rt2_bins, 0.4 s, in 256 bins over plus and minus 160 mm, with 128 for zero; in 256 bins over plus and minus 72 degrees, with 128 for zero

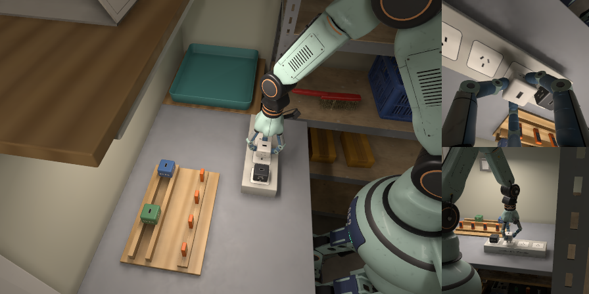R 348 -188 891, 1 2 -100, -1 100 2, 37, tips 0 -20 142, 27 12 145, -28 11 145. Base. Camera 398 439 1597, 9 -64 -76, -99 -17 2

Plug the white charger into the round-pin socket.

0 128 128 122 128 128 128 215 128 127 129 128 128 128 128 128 128 128 128 128
